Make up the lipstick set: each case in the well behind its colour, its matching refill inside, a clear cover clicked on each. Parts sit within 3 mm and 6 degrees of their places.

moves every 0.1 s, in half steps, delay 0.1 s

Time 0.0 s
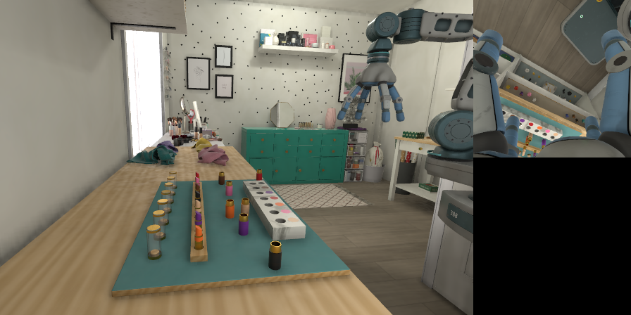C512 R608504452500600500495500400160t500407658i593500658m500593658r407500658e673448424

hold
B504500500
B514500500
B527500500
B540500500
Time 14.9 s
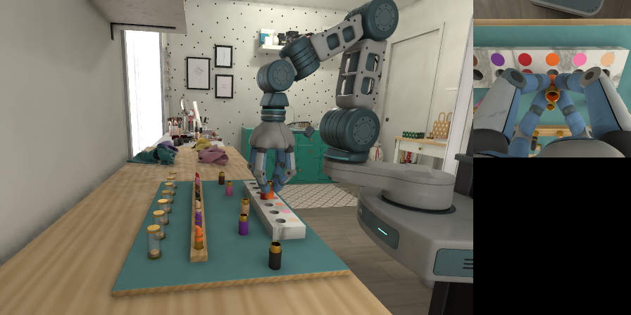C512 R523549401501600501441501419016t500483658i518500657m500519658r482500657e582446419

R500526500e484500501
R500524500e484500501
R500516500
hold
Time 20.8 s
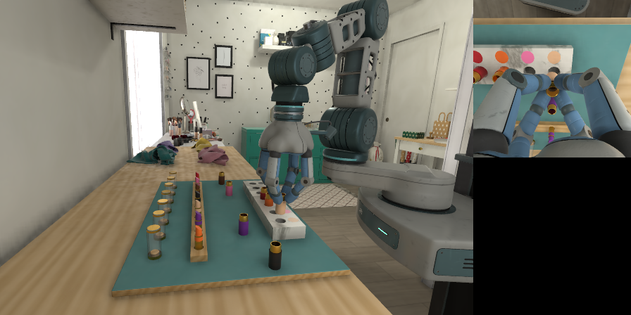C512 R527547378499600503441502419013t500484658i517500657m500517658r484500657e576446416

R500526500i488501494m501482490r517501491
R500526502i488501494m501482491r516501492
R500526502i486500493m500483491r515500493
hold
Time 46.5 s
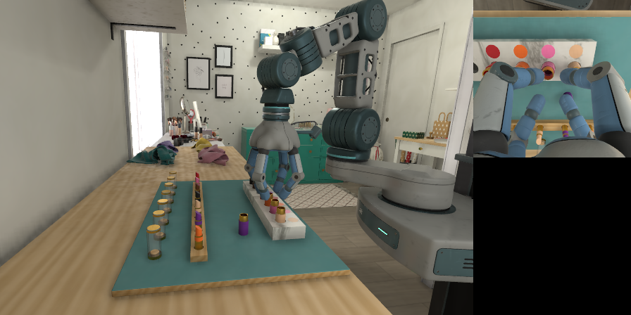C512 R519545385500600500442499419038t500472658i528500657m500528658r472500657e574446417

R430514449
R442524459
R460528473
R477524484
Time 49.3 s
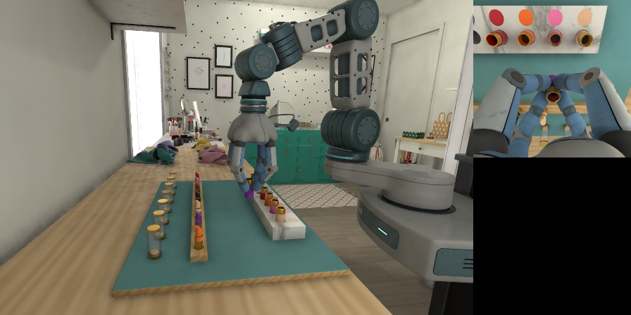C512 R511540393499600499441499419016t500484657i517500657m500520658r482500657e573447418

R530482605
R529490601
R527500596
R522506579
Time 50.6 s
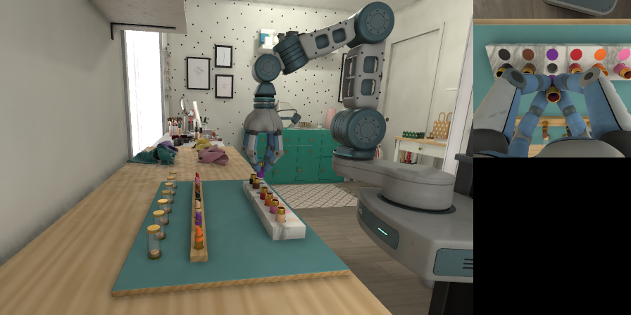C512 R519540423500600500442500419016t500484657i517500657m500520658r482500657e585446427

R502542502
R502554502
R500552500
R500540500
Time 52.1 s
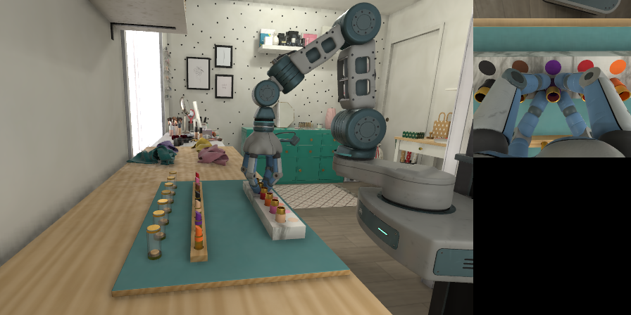C512 R520556424499600498442498419019t500483658i518500658m500521658r480500657e578447427

Rt500488499i510500499m500509499r490500500
Rt500492500i507500500m500505500r495500501
R500492500m500501500
R500478500i500500501e515500509
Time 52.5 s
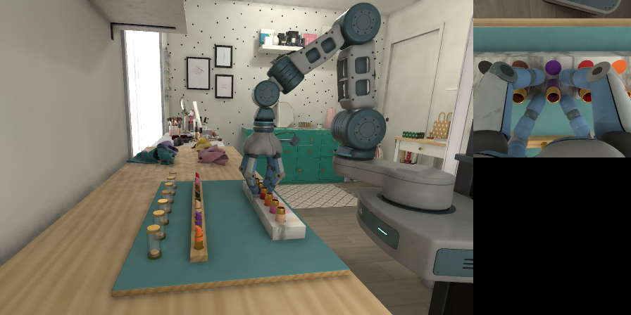C512 R520556424499600498442498419039t500472657i528500657m500529657r471500657e577447427

R494462499t500501500m500499500
R486448499m500499500
R460446497t500502499i498500499m500497499r503500499
R432458496t500505498i492500497m500492497r508500497
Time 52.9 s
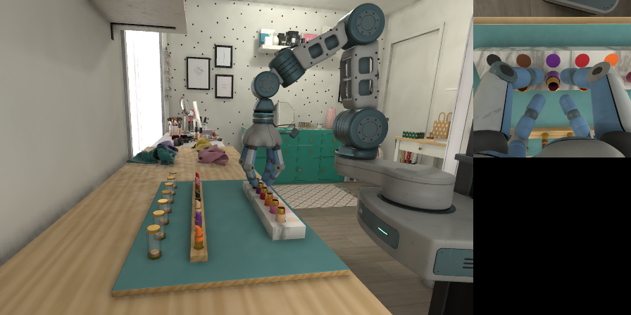C512 R518549424499600498442498419038t500472657i528500658m500529658r472500658e581447428

R411476496502500498500t500501500i497500499m500497499r503500499
R401492494t500504498i492500497m500493497r507500497
R401502494t500507498i489500496m500490496r510500496
R401510494t500500501i501500501m500501501r499500501
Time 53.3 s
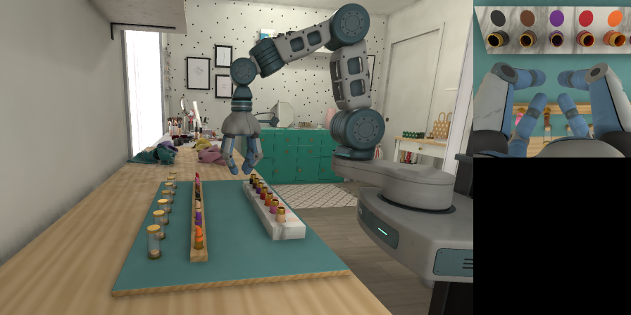C512 R501542423500600499442499419030t500475656i523500656m500524656r477500656e568448426

R406514493t500501500i498500500m500498500r502500500
R412518494502500500500t500497502i505500503m500505503r496500503
R427520497t500498501i505500502m500504502r495500502
R446520496m500504502
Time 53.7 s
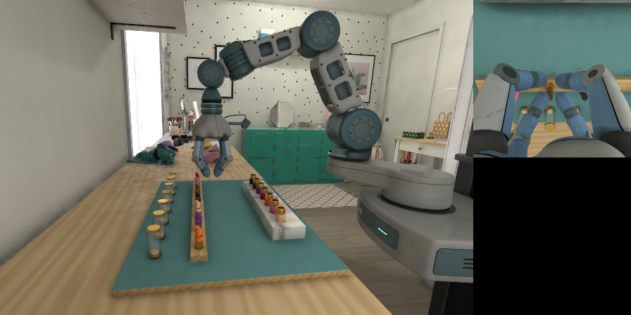C512 R482545421501600499442500419024t500477656i520500655m500520655r481500655e549454423

R468514498
R486506499502500502500
hold
hold
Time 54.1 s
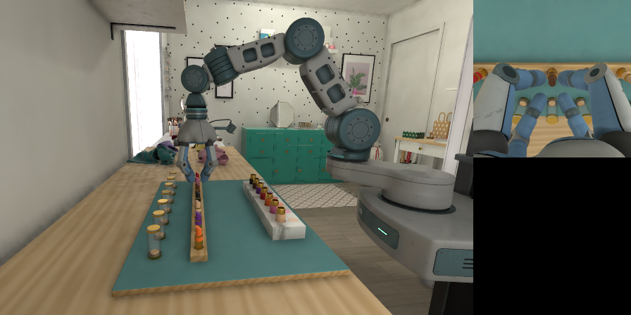C512 R474548421500600500442500419030t500475657i524500657m500524657r476500657e542458421

hold
R502510500
R502522500
R500538500
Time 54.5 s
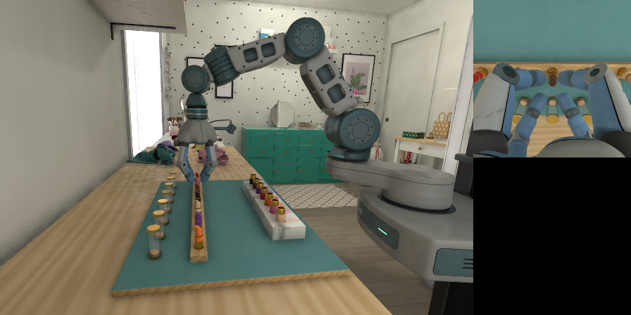C512 R474549421500600500442500419030t500475657i524500657m500524657r476500657e541458421

R500546500t500504500i496500500m500496500r504500500
R500540500
R500526500t500504500m500496500r504500500
R500512500t500504500i496500500m500496500r504500500
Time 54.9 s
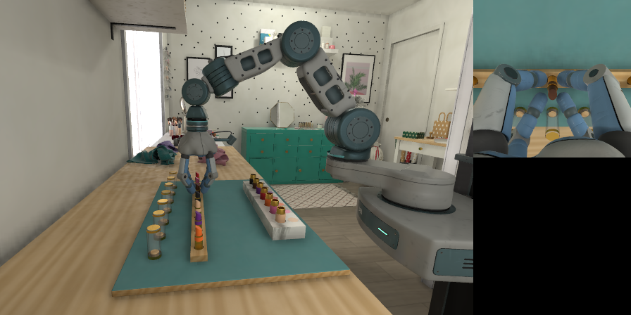C512 R474557421500600500442500419024t500479657i521500657m500521657r479500657e538460421

Rt500504500i496500500m500496500r504500500
Rt500504500i496500500m500496500r504500500
Rt500504500i496500500m500496500r504500500
Rt500504500i496500500m500496500r504500500
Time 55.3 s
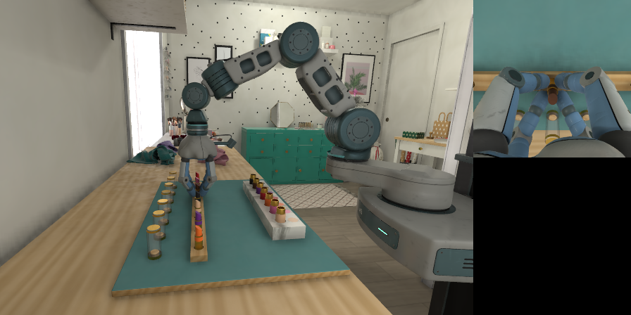C512 R474558421500600500442500419015t500483657i517500657m500517657r483500657e538460421

R500494500t500505500i496500500m500496500r504500500
R500486500t500501499i498500499m500498499r502500499
R500470500t500504497i493500496m500492496r507500496
R502452500t500508495i487500493m500486492r513500493
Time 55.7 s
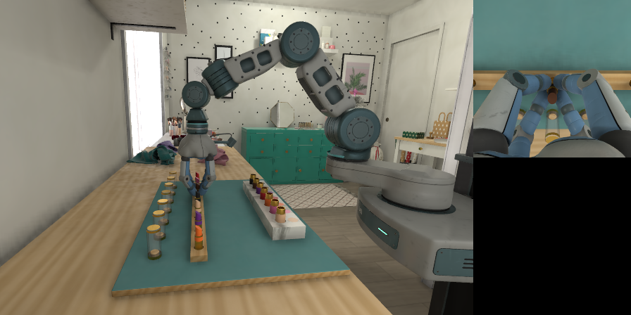C512 R474556421500600500442500419012t500485658i516500658m500516658r484500658e540460421

R511436504t500510495i485500492m500485491r514500492
R529424509
R546424514i487500493
R562432519t500508496m500486493
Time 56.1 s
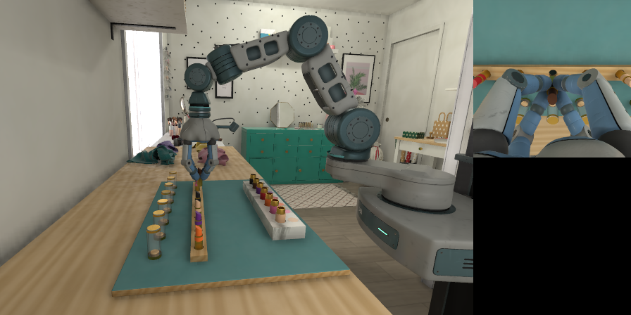C512 R478543422500600500442500419010t500486657i515500657m500515657r486500657e549454422

R573446521
R583458525
R586470528e585480523
R588480528
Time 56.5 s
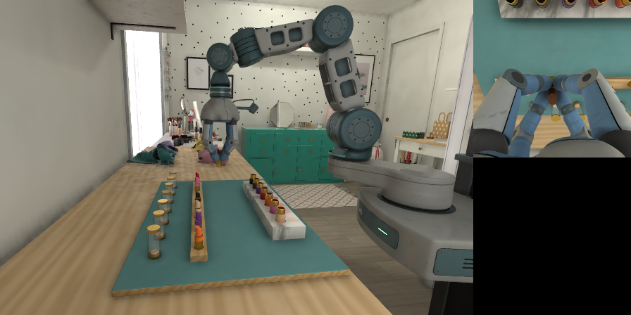C512 R494532427499600500442500419010t500486657i515500657m500515657r486500657e566448426

R588488528
R583496523
R571504521
R554510518
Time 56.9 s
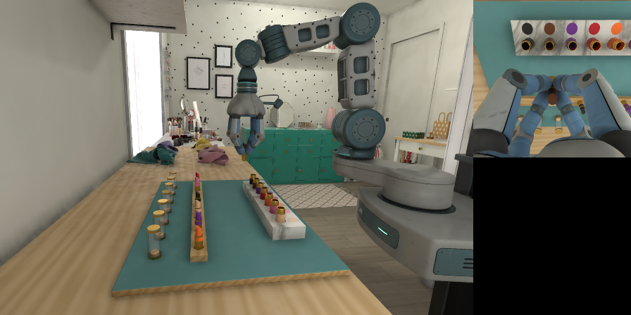C512 R509530432499600500441500419010t500486657i515500657m500515657r486500657e580446428

R533510510
R513506504
hold
R500500500
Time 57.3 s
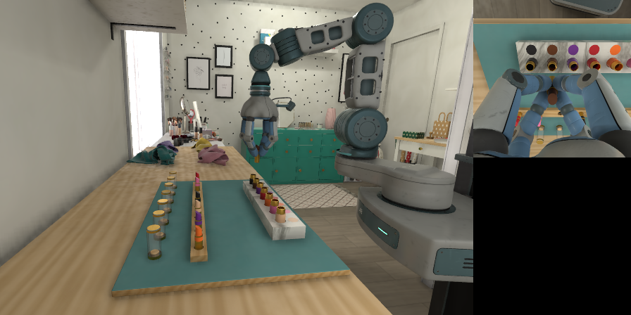C512 R517531435500600500442500419010t500486657i515500657m500515657r486500657e587446429

hold
R500502500
R500516500
R500532500
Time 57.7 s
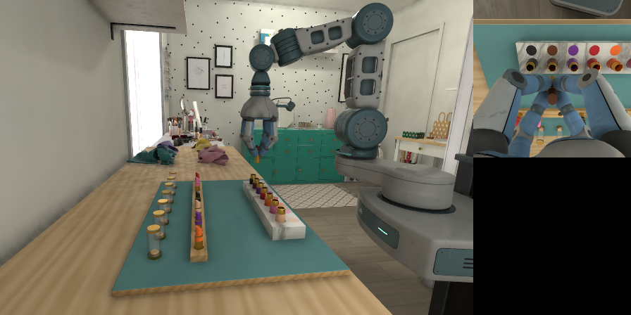C512 R517532435500600500442500419010t500486657i515500657m500515657r486500657e586446429

R500548500498500500500
R500556500
R500548500500500500500
R500536500
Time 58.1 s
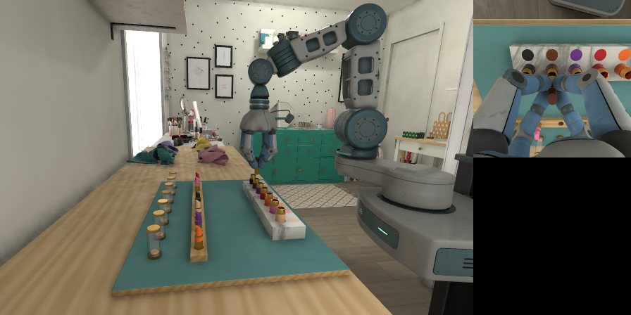C512 R517543435501600499442500419010t500486657i515500657m500515657r486500657e582446430

R500530500
R500530500
R500520500
hold
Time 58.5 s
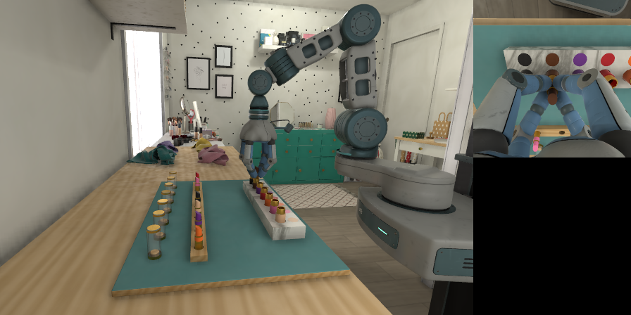C512 R517549435501600500442500419010t500486657i515500657m500515657r486500657e579447430

R500502500
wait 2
R500500500t500504498i492500496m500492496r507500497
Rt500501500i499500500m500499500r501500500
R500498500t500498500i502500500m500502500r498500500
Rt500496500i504500500m500504500r496500500
Rt500492500i508500500m500508500r492500500
